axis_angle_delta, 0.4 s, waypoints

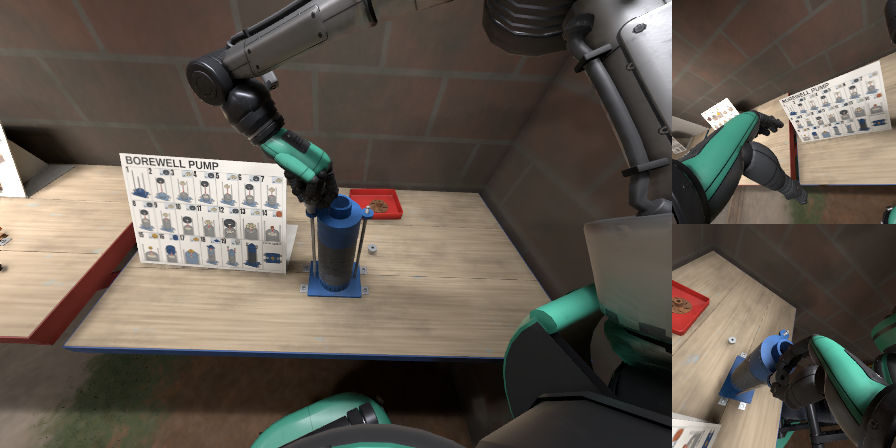R 451 -107 1032, 0 0 -100, -51 -86 0, 20, tips 18 29 124, 24 63 125, 7 65 126, -10 43 56, -22 42 51. L 426 247 1210, 0 0 -100, -100 0 0, 96, tips 15 12 123, 21 -106 124, 4 -106 125, -13 -107 122, -28 -104 102. Base. Head -20 40. Camera 129 -29 1308, 64 -26 -72, -34 -94 4

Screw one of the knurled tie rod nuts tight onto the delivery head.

right position: -0.1 0.0 0.5; rotation: -0.32 0.62 0.72 0.7; gripper: 2.9; thumb: -0.1 -0.5 0.0; index: 0.0 0.5 0.0; middle: 0.0 0.6 0.0; ring: 0.0 0.0 0.1; little: 0.1 0.0 0.0
left position: 0.0 0.0 0.0
base: 0.0 0.0 0.0
